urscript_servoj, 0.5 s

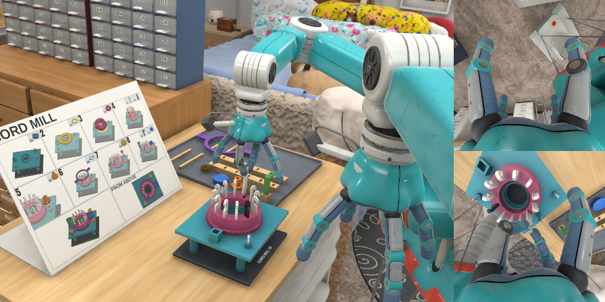R joints 79 82 -64 127 -80 88 9, 374 -295 904, 0 1 -100, -58 -82 -1, 7, tips 0 -10 123, 75 0 122, 0 10 123, -76 0 122. L joints 107 62 -58 126 -57 98 2, 304 160 1045, 0 0 -100, 0 -100 0, 126, tips 0 73 123, 73 0 123, 0 -73 123, -73 0 123. Torso joints 339. Base. Camera 520 581 1380, -10 -89 -44, -99 9 5
servoj([1.3795, 1.4279, -1.1218, 2.2181, -1.3948, 1.5302, 0.1501]) # right
rq_move(241) # right
set_thumb([0.000, -0.010, 0.123]) # right
set_index([0.075, 0.000, 0.122]) # right
set_middle([0.000, 0.010, 0.123]) # right
set_ring([-0.076, 0.000, 0.122]) # right
servoj([1.8619, 1.0812, -1.0206, 2.1940, -0.9956, 1.7169, 0.0420]) # left
rq_move(0) # left
set_thumb([0.000, 0.073, 0.123]) # left
set_index([0.073, 0.000, 0.123]) # left
set_middle([0.000, -0.073, 0.123]) # left
set_ring([-0.073, 0.000, 0.123]) # left
set_torso([0.339])
set_base([0.000, 0.000, 0.0000])

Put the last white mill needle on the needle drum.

servoj([1.3712, 1.4245, -1.1245, 2.2211, -1.4042, 1.5238, 0.1476]) # right
rq_move(255) # right
set_thumb([0.000, 0.001, 0.117]) # right
set_index([0.076, 0.000, 0.122]) # right
set_middle([0.000, -0.004, 0.114]) # right
set_ring([-0.075, 0.000, 0.122]) # right
set_base([0.000, 0.000, 0.0002])
